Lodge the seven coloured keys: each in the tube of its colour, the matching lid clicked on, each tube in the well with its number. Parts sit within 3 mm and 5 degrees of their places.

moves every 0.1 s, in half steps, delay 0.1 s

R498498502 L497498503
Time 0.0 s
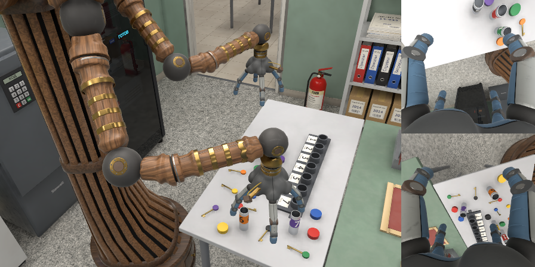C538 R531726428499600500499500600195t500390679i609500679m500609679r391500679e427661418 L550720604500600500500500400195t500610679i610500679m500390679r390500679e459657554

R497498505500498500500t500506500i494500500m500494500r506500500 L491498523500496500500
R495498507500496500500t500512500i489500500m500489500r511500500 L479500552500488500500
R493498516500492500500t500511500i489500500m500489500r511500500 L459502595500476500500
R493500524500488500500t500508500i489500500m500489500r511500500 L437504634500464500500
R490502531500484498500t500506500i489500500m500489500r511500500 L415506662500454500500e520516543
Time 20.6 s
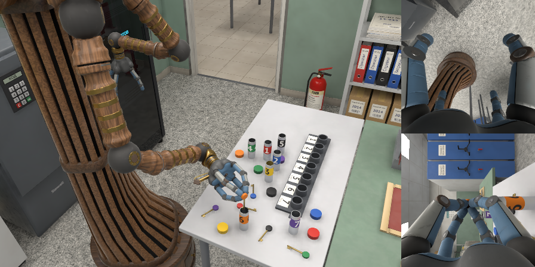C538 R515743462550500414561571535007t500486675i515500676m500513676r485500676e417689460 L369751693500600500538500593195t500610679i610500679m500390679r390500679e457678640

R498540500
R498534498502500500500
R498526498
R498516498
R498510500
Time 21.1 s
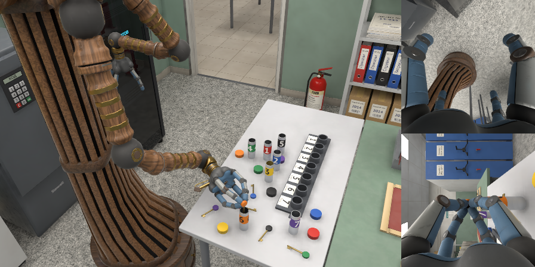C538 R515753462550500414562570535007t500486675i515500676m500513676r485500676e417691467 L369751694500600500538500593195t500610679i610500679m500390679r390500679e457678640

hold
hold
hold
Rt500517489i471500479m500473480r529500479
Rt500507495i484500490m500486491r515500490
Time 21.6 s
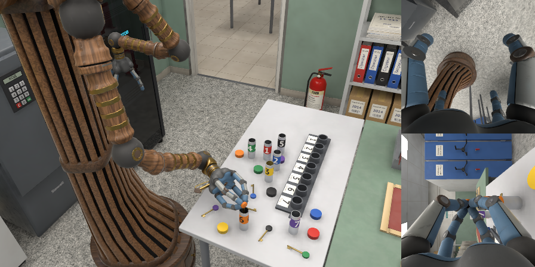C538 R515755462550500414561570536007t500486675i515500676m500513676r485500676e418691468 L369751694500600500538500593195t500610679i610500679m500390679r390500679e457678640

Rt500495502i501500500m500503501r499500500
Rt500491503i508500502m500510503r492500502
Rt500490504i509500503m500511504r491500503
Rt500494502m500508503
Ri502500501r497500501
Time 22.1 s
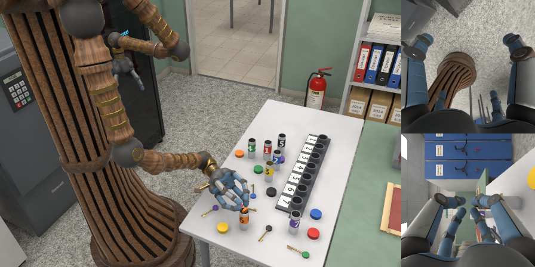C538 R515755462550500414561570536025t500477679i522500678m500522678r478500678e418691468 L369751694500600500538500593195t500610679i610500679m500390679r390500679e457678640

Rt500501500
Rt500501500
hold
hold
R496474501501500504500t500501499i498500499m500498499r502500499
R491452504502500510500t500507496i490500495m500490495r509500495e488490455
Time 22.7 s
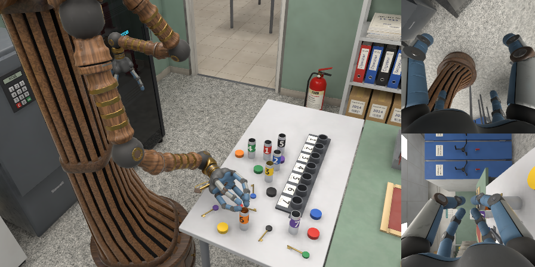C538 R515754462550500414561571536026t500478679i523500679m500523679r477500679e418691468 L369751694500600500538500593195t500610679i610500679m500390679r390500679e457678640

R478456513508498527500t500501499i498500499m500497499r502500499e482486445
R468472523512496546500t500506497i491500495m500491495r509500495e482484445
R465484526512492557500t500511495i484500491m500484491r516500492
R469494525515490560500t500516491i478500486m500478486r522500486
R471498525517486560500t500511494i484500490m500484490r516500490
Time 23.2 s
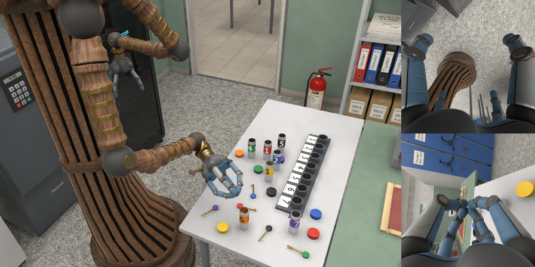C538 R508747468549527417529584545004t500487674i510499672m500511673r489500672e413687453 L368751693500600500538500593195t500610679i610500679m500390679r390500679e457678640

R471500525517482560500t500492505i510501506m500510506r490501506e491482459
R470502523517478560500t500493504i508501505m500507505r492501505e491482461
R472506522521474557500t500492504i511500506m499510506r490500506e493480460
R474510520522470555500i506500503m500505503r495500503e497476458
R473512518522468553500t500498501r497500502e499476459
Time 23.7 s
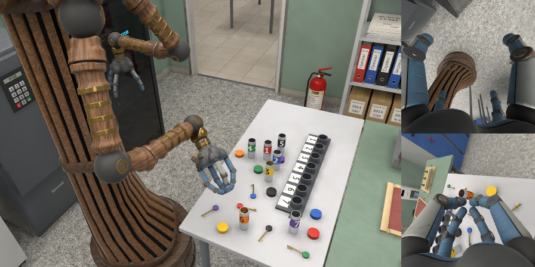C538 R500749475539565435472576559019t500480678i519500678m500519678r481500678e411681441 L369751693500600500538500593195t500610679i610500679m500390679r390500679e457678640

R476516520525464550500e501474459
R479520517527462547500m500501500e503470456
R480526513528460543500e505468456
R484528512529458541500e507466456
R488532509533456538500e511462455
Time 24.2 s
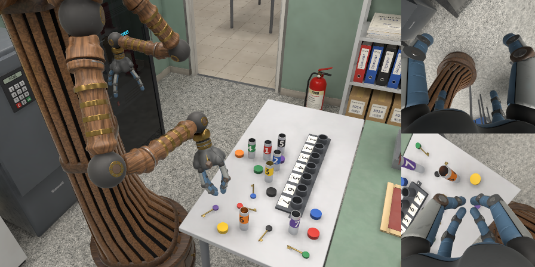C538 R493756481522590463425540553022t500479679i521500679m500521679r480500679e412674429 L369751693500600500538500593195t500610679i610500679m500390679r390500679e457678640

R489534506534456535500e515460456
R493538504533458530500e518464461
R495540503532464524500e518472471
R498540500524474515500e513484485
R498538500516484507500
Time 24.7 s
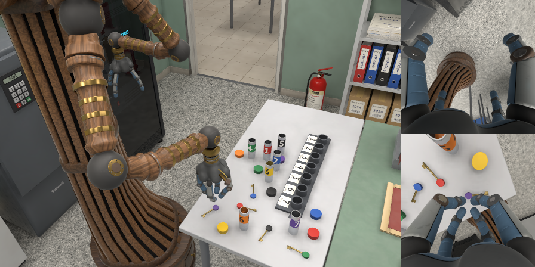C538 R490767483502600495403503525022t500479679i521500679m500521679r480500679e416664419 L369751693500600500538500593195t500610679i610500679m500390679r390500679e457678640

R500524500509492502500
hold
hold
hold
R496522499
R496544499
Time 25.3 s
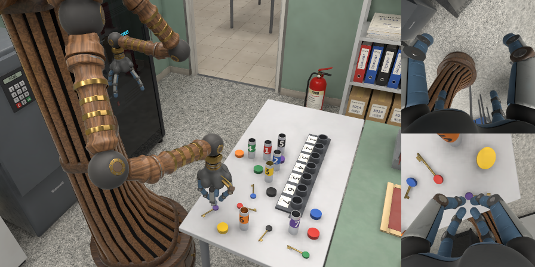C538 R490771484500600500402500520022t500479679i521500679m500521679r480500679e417664419 L369751693500600500538500593195t500610679i610500679m500390679r390500679e457678640

R496548499
R496542499e500518518
R496532501500502500500
R498520500
R498508500
